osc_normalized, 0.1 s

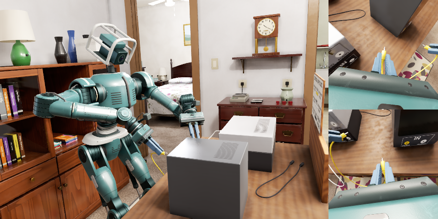R 534 -194 119, 64 29 -71, 42 -91 0, 11. L 598 -16 136, 52 -48 -71, -69 -73 -1, 11. Base. Camera 1204 -934 494, -64 75 -20, 77 64 -6

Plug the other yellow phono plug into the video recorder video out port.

[0.000, 0.000, 0.000, 0.000, 0.000, 0.000, 1.00, 0.037, 0.059, 0.126, 0.001, -0.003, 0.047, 1.00, 0.000, 0.000, 0.000]
